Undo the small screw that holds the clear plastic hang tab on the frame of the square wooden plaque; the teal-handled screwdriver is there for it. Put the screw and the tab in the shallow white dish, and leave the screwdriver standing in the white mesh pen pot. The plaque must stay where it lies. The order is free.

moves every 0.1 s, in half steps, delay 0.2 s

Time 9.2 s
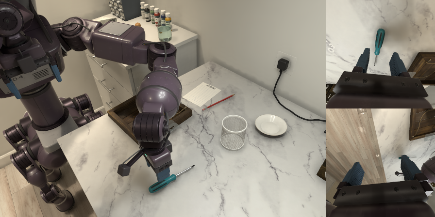C541 R407589379500600499582500558094e348581331 L477657355500600500450500587052e486611442

L492548490500502500500
L492558490
L494558491
L497550495
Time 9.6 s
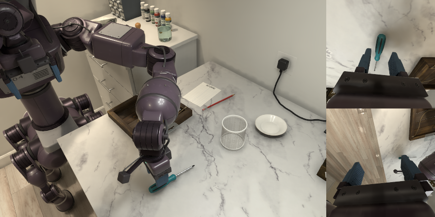C541 R407589379500600499582500558094e347581330 L476664354500600500451499587046e485615441

L500542498500502498500e495512497
L500534500
L500518500
hold
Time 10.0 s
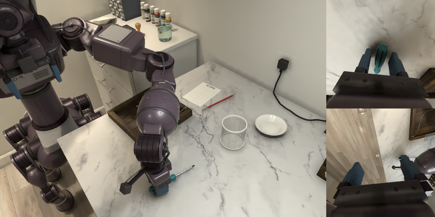C541 R407589379500600499582500558094e348581330 L475675353500600500452500588046e483620440

hold
L500500500500500500460
L500500500500500500460
L500500500500500500460
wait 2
L500500500500500500464
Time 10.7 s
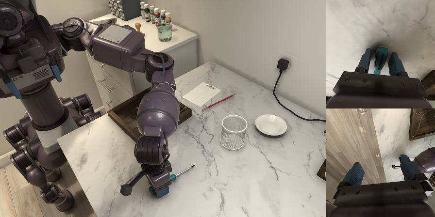C541 R407589379500600499582500558094e348581330 L475676353500600500452500588046e483620439

hold
hold
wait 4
L504486501498498502500
L509466504495496505500
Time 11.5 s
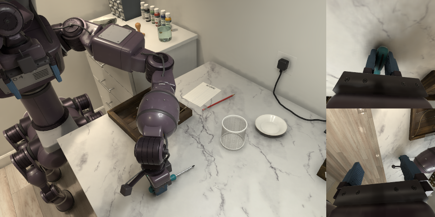C541 R407589379500600499582500558094e348581330 L475676353500600500452500588025e483620439

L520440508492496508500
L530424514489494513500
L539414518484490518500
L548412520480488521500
